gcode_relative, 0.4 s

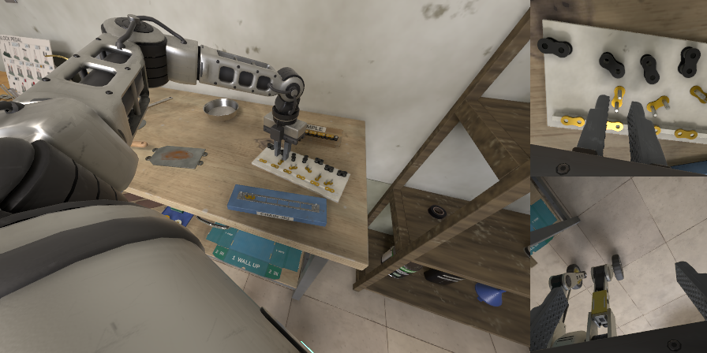R 373 -279 235, 0 0 -100, 0 -100 0, 110. L 483 288 44, 0 0 -100, 2 -100 0, 20. Base. Head 39 48. Camera 102 49 429, 53 42 -74, 62 -78 0

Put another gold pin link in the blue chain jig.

T2 G91 G1 X0.5 Y0.2 Z-14.1 A0.0 B0.0 C0.6 S20.4
